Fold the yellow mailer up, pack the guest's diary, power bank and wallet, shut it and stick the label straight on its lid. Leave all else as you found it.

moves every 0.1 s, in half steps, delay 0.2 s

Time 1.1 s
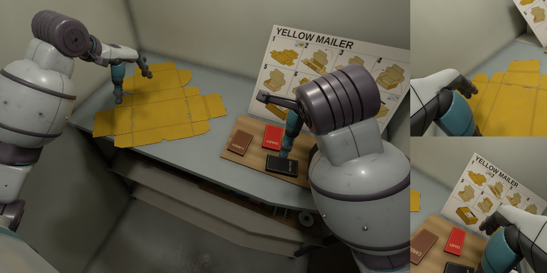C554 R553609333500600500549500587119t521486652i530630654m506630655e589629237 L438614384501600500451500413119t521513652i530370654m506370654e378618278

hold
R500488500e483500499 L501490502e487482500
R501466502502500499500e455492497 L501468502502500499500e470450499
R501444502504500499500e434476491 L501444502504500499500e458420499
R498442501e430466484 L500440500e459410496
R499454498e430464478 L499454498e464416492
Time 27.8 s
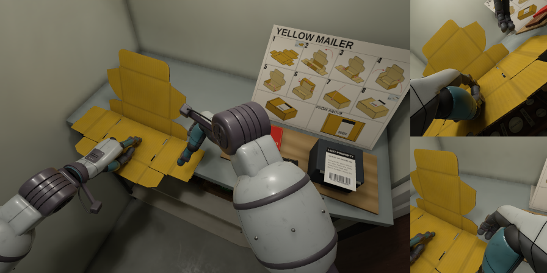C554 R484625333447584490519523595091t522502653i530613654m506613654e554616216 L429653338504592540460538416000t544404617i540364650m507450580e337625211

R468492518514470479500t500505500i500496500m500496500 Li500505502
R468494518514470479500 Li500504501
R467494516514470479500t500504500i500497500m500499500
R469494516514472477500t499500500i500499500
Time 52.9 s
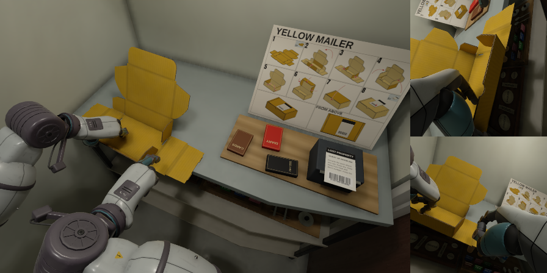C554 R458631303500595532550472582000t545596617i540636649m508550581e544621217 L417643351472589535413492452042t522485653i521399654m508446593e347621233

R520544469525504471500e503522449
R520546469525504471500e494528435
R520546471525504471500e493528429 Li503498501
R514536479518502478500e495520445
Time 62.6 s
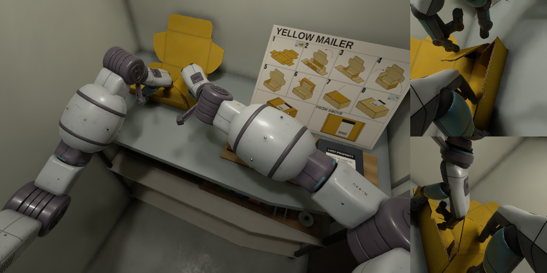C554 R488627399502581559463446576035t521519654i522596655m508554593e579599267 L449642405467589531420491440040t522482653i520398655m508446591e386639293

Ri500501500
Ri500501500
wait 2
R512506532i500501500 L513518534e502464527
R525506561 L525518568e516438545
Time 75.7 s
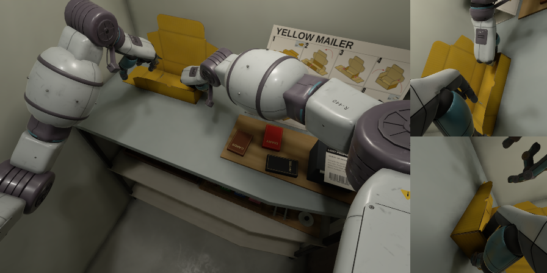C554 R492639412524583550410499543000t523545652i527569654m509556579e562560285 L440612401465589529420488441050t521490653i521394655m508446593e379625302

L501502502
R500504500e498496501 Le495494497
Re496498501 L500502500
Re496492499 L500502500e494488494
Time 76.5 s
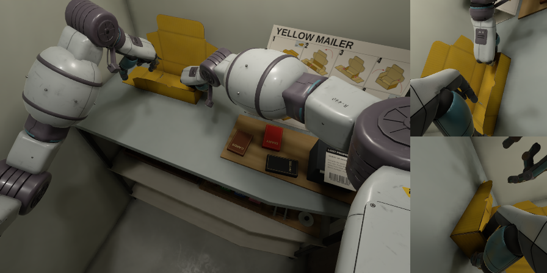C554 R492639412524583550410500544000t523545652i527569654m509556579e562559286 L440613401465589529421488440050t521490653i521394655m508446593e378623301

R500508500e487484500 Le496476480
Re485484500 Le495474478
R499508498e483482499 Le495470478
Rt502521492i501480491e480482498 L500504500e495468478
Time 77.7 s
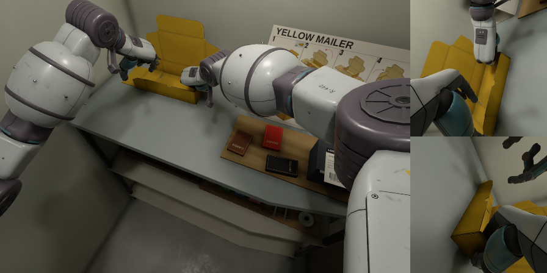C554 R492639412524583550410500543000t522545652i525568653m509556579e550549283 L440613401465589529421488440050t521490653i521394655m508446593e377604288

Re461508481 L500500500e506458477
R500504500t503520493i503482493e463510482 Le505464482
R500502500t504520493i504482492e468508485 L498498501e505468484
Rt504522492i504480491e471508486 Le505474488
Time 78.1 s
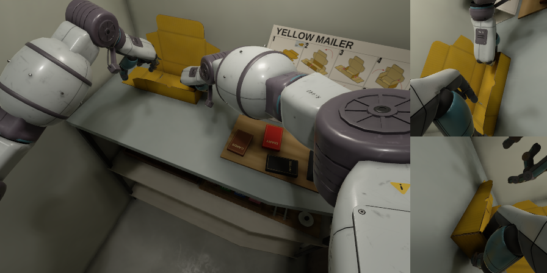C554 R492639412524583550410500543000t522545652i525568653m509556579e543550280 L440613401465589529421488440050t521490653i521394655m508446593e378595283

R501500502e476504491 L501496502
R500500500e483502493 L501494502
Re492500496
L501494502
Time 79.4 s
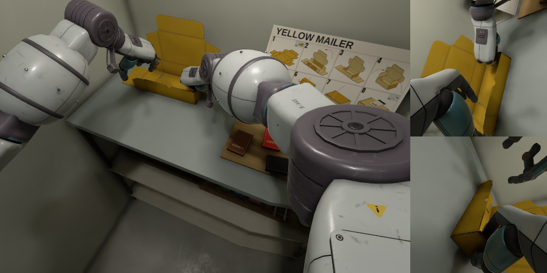C554 R492639412524583550410500544000t523545652i527568653m509556579e536552276 L440613400465589529421488440049t527488654i522391655m508446595e379589280

Lt492417445i510472480m500386487
Lt481450465i507487489
Lt488480484i505494494m501487490
Lt494498501i503503503m500519513
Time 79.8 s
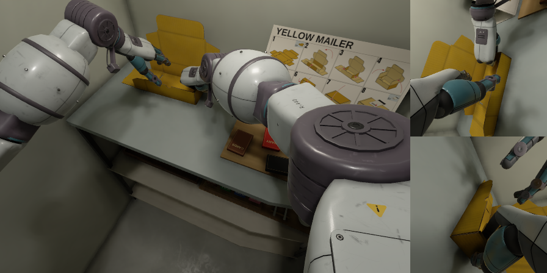C554 R492639412524583550410500543000t523545652i527568653m509556579e536552276 L440613401465589529421488440039t585385601i534329626m506322637e379589280

Lt493510513i503514512m500582525
Lt484519521i503521516m501624484
Lt474526519i502527517m501609442
Lt475517512i501520511m501555428
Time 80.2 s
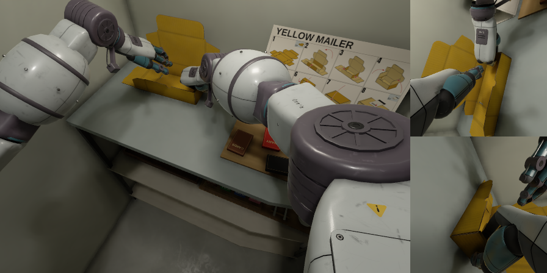C554 R492639412524583550410500543000t523545652i527568653m509556579e536552276 L440613401465589529421488440018t574377598i538334632m506343649e379589280

Lt483510505i500511504
Lt494504501i500505501
Li501498498m500500495
Rt504522492 Lt499501498i501496497
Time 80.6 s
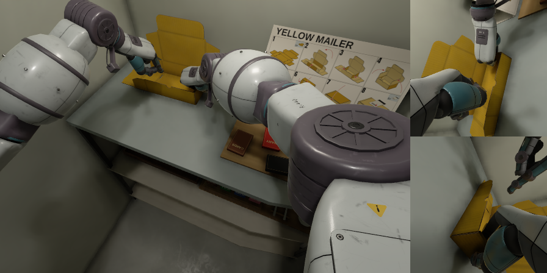C554 R492639412524583550410500543000t523545652i527568653m509556579e536552276 L440612401465589529421488440000t546401618i539366652m507450585e379589280

Re501516496 Lt500502499i501495497
Re503532489 Lt500501499i501495497
Re502540487 Lt499501500i501495497
Re500538487 Li501495497
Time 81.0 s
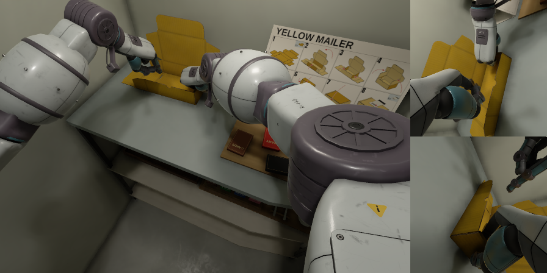C554 R492639412524583550410500543000t524545653i527568653m509556579e536553276 L440612401465589529421488440000t545404618i539369653m507450580e379589280

Re498538488 Li501495497
Re496540487 Li501495497
Re491542486 Li501495497
Re490540487 Li500495497
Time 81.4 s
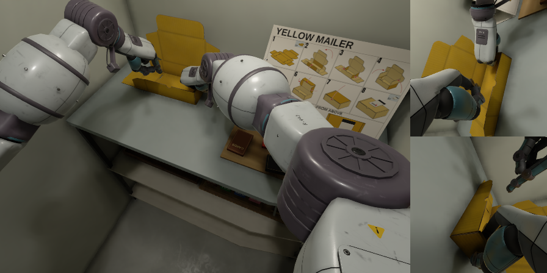C554 R492639412524583550410500543000t524545652i527568654m509556579e536560274 L440612401465589529421488440000t544405618i540369653m507450580e379589280

Re486540488 Li500495497
R501500504e484540488 Li501495497
Re481540487 Li501495497
Re479538488 Li501495497
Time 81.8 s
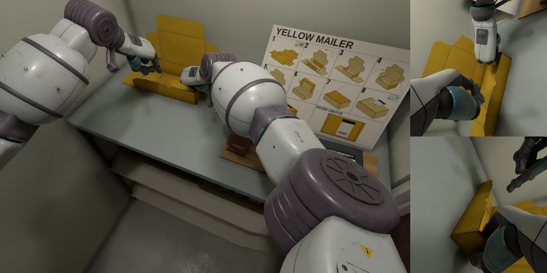C554 R492639412524583550410500543000t524545653i527568653m509556579e534569271 L440612401465589529421488440000t544405618i539369653m507450580e379589280

Re475536487 Li501495497
Re471534488 Li501495497
Re469534489 Li501495497
Re467532489 Li501495497
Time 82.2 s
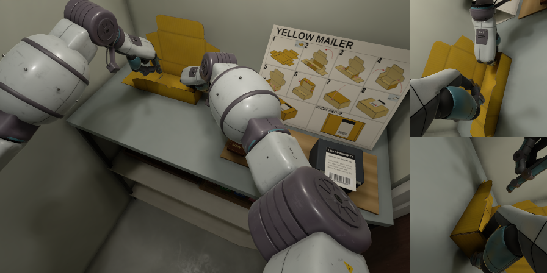C554 R492639412524583550410500543000t524545653i527568653m509556579e530576269 L440612401465589529421489440000t544405618i539369653m507450580e379589280

Re465530490 Li501495497
Re464528490 Li501495497
Re460526492 Li500495497
Re458524494 Li500495497
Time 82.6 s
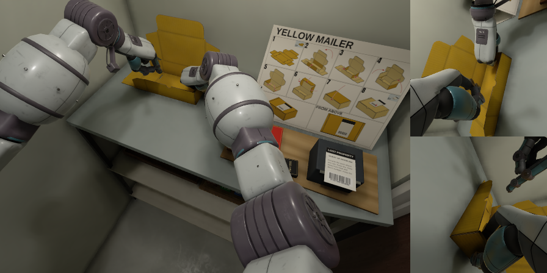C554 R492639412524583550410500543000t524545653i527568653m509556579e524583267 L440612401465589529421488440000t544405618i540369653m507450580e379589280

R503498503e456522495 Li500495497
Re459518496 Li501495497
R503500503 Li501495497
Li501495497
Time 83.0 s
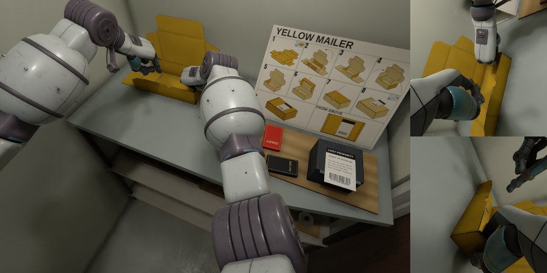C554 R492639412523583550410500543000t524545652i527568654m509556579e514589265 L440612401465589529421488440000t544405618i539369653m507450580e379589280

Li501495497
Li501495497
Li501495497
Li501495497
R502500479500498500500 L489502478496496495500i501495497
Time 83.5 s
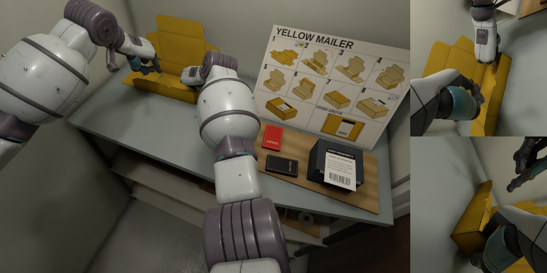C554 R492639412524583550410500543000t524545652i527568654m509556579e513589265 L440612401465589529421488440000t544405618i539369653m507450580e379589280

R500500439500494500500 L471506442491488484500i501495497
R498498406502490499500 L456508411488484476500i501495497
R498496394502488499500t505521492e576572415 L452506400488482474500i501495497
R496498394500488500500e586550421 L453504402486482475500i501495497
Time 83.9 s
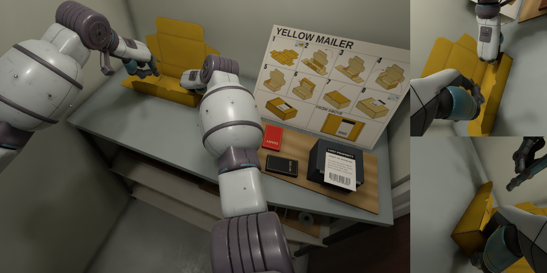C554 R491639405523583551409500541000t523545652i527569654m509556579e516595261 L437614394470592524423491437000t544405618i540369653m507450580e375592277

R498498398498488501500e577540424 L454506405485480473500i500495497
R496500399498488501500 L454512405483480474500i500495497
R495498397498488501500 L453514402483482474500i501495497
R495498395498488501500 L451510402483482474500i501495497
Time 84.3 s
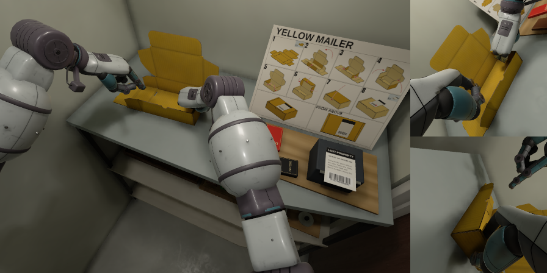C554 R490639384519583553406500533000t525545652i527569654m509556579e530608244 L429614373486598514430500428000t544405618i539369653m507450580e363604264

R495498397500488500500 L451510402484482476500i501495497
R496498399500488500500 L453510404484480476500i501495497
R496498399498488501500 L455512401483480474500i501495497
R495498397498488501500e539520425 L453512402485482473500i501495497e471544400
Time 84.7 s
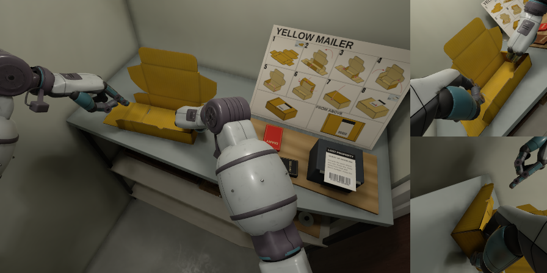C554 R489639360514582555403500525000t525545652i527569654m509556579e542617224 L419617351504600502442504419000t544405618i539369653m507450580e352617243

R495498397498488501500t503520493e537518424 L453514402486482475500i501495497e477542398
R497498421500492500500t501510497i500490496 L465520402487480479500i500495497e484540396
R498498461500496500500t501500500i500500501 L480532403488480487500i500495497e491536396
Rt500499500i500501500 L496544405490478495500i501495497e502534393
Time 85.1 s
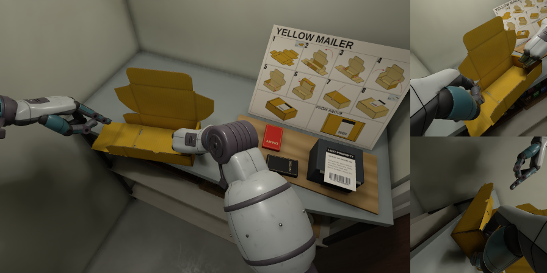C554 R488639342510583555402500518000t525545653i527569654m509556579e548620213 L411619334520598496452506413000t544405618i540369653m507450580e348623227

L507552408493478498500i501495497e510532390
Rt500500499i500500499 L510544430496482499500i501495497
Rt500499500i500501500 L505524463i501495497
R500496500t500495500i500506500m500500501 L500502492499498503500i501495497
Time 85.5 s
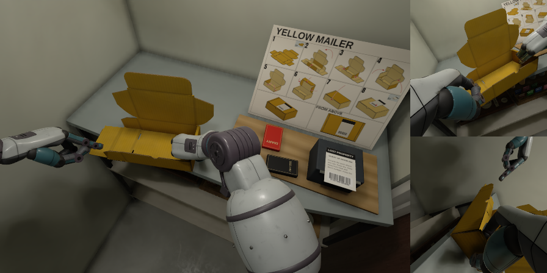C554 R488639340509583555401500517000t524543653i527571654m509556579e550621209 L411627315526596494466504406000t544405618i539369653m507450580e347631205

Rt499493500i498509500m500499507 Li501495497
Rt498494500i497508500m500498509 L501504502i501495497
Ri497505501m500498509 Li501495497
Rm500500507 Li501495497
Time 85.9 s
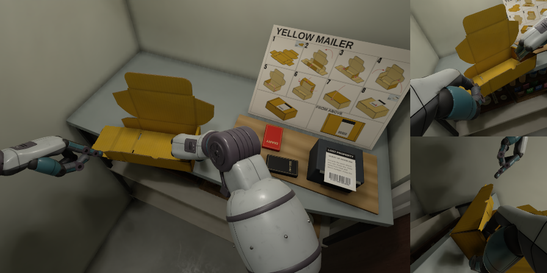C554 R488639340510583555401500517008t524538653i526577654m509555582e550621209 L411628312525597494468503405000t544405618i540369653m507450580e348632200

Rt499500501m500501506 L500500500i500495497
Rm500501504 Li500495497
Rt499500500m500501505 Li500495497
Rm500501505 Li501495497
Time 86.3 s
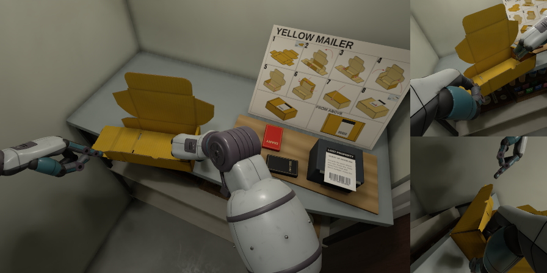C554 R488638340510583555401500517011t522535653i523581655m509554590e550621209 L411628312525597494468503405000t544405618i539369653m507450580e348632200

R500488500500506500500t499496500i499503500 Li501495497
R501464496500514500500t500497500m499501505 Li501495497
R499434496500514500500t500497500i499503500m499500502 Li501495497
R497412497498508501500t500495500i499505500m500500498 Li501495497
R487428506490500503500t500495500 Li501495497
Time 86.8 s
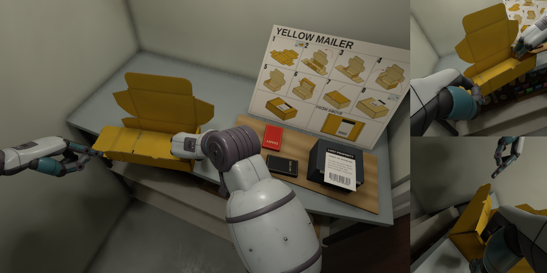C554 R488636339512583555402500521015t521533653i523583655m509555595e550621209 L411629312525597494468502405000t544405618i539369653m507450580e348632200

R472464519479494507500 Li501495497
R458496528469492510500i500502500e463480576 Li501495497
R453508531468490510500e455478579 Li501495497
R455520529468490510500e454480569 Li501495497
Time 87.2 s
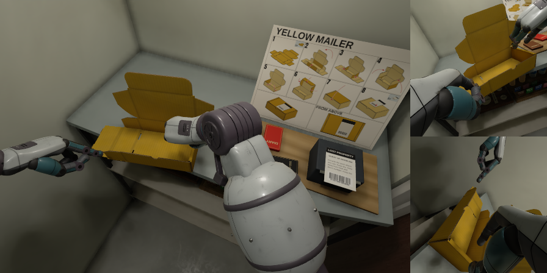C554 R485623340511586549403499523022t521528653i522587655m509555594e549617217 L411628312525597494468503405000t544405618i539369653m507450580e348632200

R462536525469492510500 Li501495497
R472560519473496506500 Li500495497
R483582514476498505500 Li500495497
R492584509484498503500 L503528495500496500500i500495497
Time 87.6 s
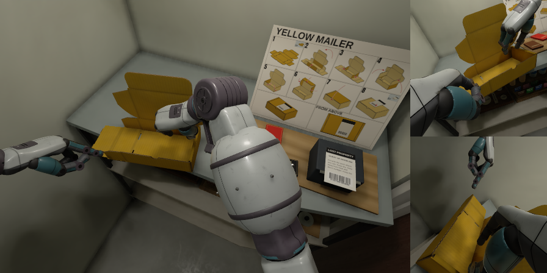C554 R476627345502596529402497517023t521528653i522588655m509555593e540613231 L411628312525597494468502405000t544405618i540369653m507450580e348632200

R497572503 L505570490498490501500i501495497
R499544498498500501500 L507578487498490501500i501495497
R501518497 L504542492i501495497
Li501495497
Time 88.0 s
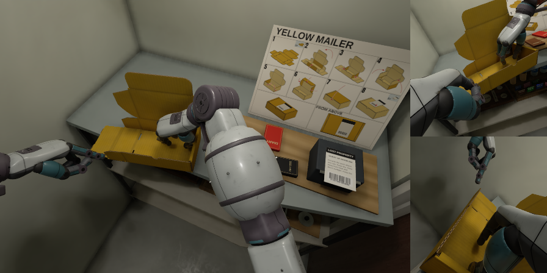C554 R474642347500598517401497516023t521528653i522588655m509555593e535613234 L412635312525597494471502404000t544405618i539369653m507450580e349633196

Li501495497
R501516502t504499501 Li501495497
L501500502i501495497
Rt504499501 Li501495497
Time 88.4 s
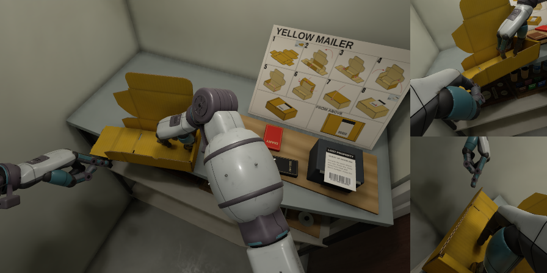C554 R474643346501598517401498516023t519528653i522588655m509555593e535613234 L412640310525597495473502404000t544405618i539369653m507450580e351634192

Rt505499501 L499498504i501495497
Rt505498501 Li501495497
L502498506i501495497
Rt506498501 Li500495497
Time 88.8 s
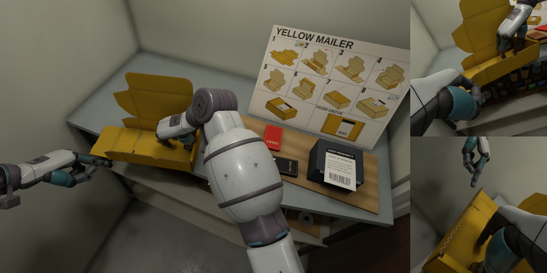C554 R474643346501598517401498516023t519528653i522588655m509555593e535613234 L412640310525597495473502404000t544405618i540369653m507450580e351634192

Li500495497
Rt506498501 Li501495497
L501498510497500499500i501495497
Rt507498501 L509492541492502500500i501495497
L518488572484506501500i501495497
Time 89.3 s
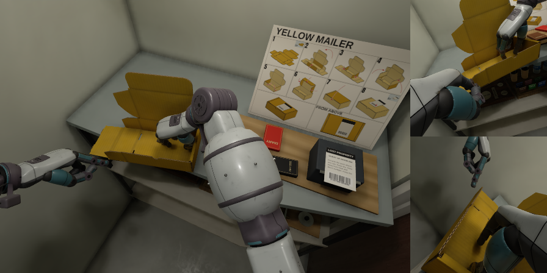C554 R474643346501598518401498516023t520528653i522588655m509555593e535613234 L412640311525597495473502404000t544405618i539369653m507450580e351634193

L533482586476512503500i501495497e529480642
Rt508498501 L545482578470516503500i501495496
L565480555468518504500
L574480529468520506500i501494495
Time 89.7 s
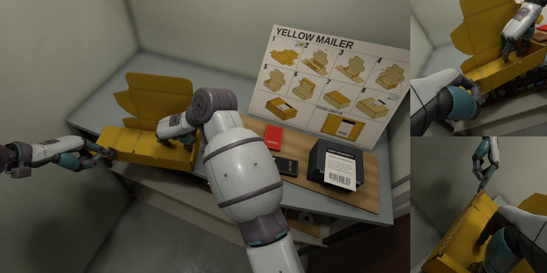C554 R474643346501598518401498516023t520528653i522588655m509555593e535613234 L415638321524596484469492405000t544405618i539370653m507450580e353632210

Rt507498500 L572482494469522510500i501494496
L557482476474522512500e521472567
L533488477483514507500i501499499e504480539
Li501500499
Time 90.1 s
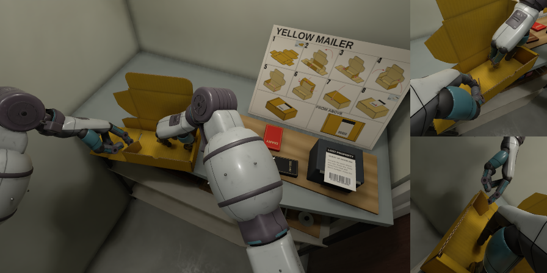C554 R474643346501598518401498516023t521528653i522588655m509555593e535613234 L428634326516590460457470415000t544405618i540363649m507450580e362626234

Li500503501
Rt508498501 L499502503500500500500i500503501
hold
Li500503501
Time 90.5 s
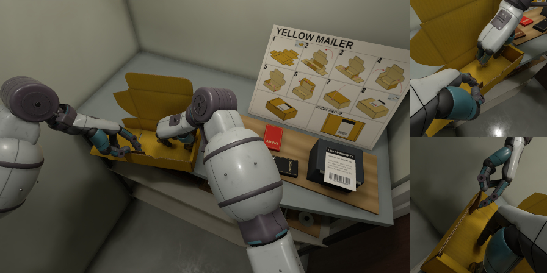C554 R474643346501598518401498516023t521527653i522588655m509555593e535613234 L432632323510588453453462420000t544405618i540362647m507450580e363623239

L500500500i500502502
L499496503502498499500i500502502
Rt508498502 L498476513509492495500i500501501e479494500
L491458524516486491500i500501501
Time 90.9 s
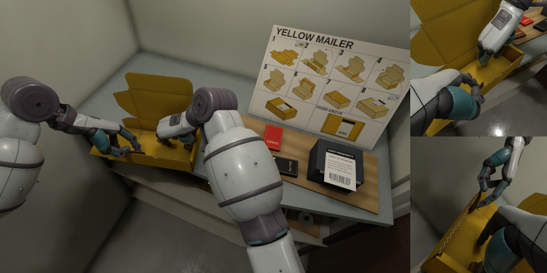C554 R474643347501598518401498516023t521528653i522588655m509555593e535613234 L432632323510588453453462420000t544405618i540364648m507450580e363623239

L474460531519480486500
L454482535516474483500i500500501
L426504544509468481500
Rt508498500 L408516556502466480500
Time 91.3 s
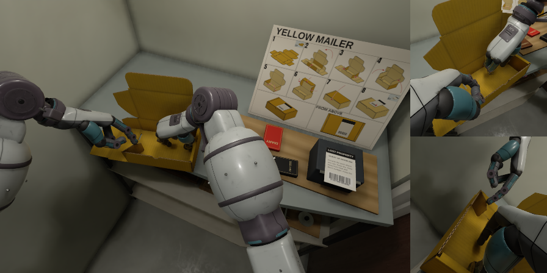C554 R474642347501598518401498516023t522528654i522588655m509555593e535613234 L430626327518591462459472413000t544405618i540364650m507450580e359622238

L412528567497470482500
Rt508497500 L433536575496476487500i500500499
L467544590498486492500
L504548593
